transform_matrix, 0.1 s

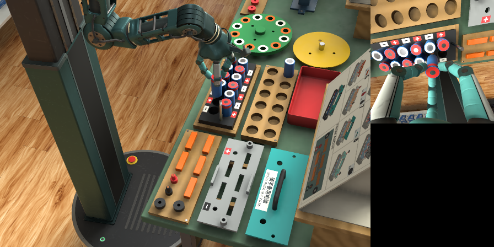R 338 33 134, 0 0 -100, -71 -70 0, 26, tips 0 -21 152, 19 11 152, -18 10 152. Base. Camera 563 -1014 1114, -21 64 -74, 97 22 -8
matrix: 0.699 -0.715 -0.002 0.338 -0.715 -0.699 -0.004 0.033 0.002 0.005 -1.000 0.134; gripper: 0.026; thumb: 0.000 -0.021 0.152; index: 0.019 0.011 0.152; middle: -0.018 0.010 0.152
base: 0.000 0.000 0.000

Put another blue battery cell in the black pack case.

matrix: 0.699 -0.715 0.002 0.339 -0.715 -0.699 -0.012 0.035 0.010 0.007 -1.000 0.125; gripper: 0.011; thumb: 0.000 -0.005 0.145; index: -0.001 -0.001 0.141; middle: 0.001 0.000 0.141
